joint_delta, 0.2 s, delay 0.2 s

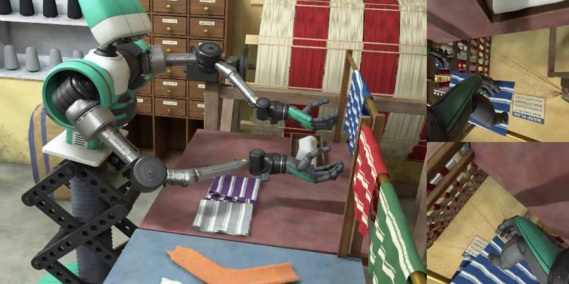R joints 53 12 -44 65 -54 -32 -93, 778 -117 971, 77 0 64, 64 0 -77, 49, tips 15 15 124, 21 79 125, 4 79 125, -13 80 122, -28 81 109. L joints 104 29 -114 79 -12 -46 -22, 776 141 1032, 84 30 45, -54 56 63, 50, tips 15 -14 125, 21 -79 126, 4 -79 125, -12 -80 121, -28 -82 109. Torso joints 210. Base. Camera 636 -1358 1513, -15 91 -39, 98 18 3

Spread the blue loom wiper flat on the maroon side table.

R522466495445467505530500t500500500i500500500r500500500l500500500 L487466441441465481401501t500500500i500500500m500500500r500500500l500500500 B500500500
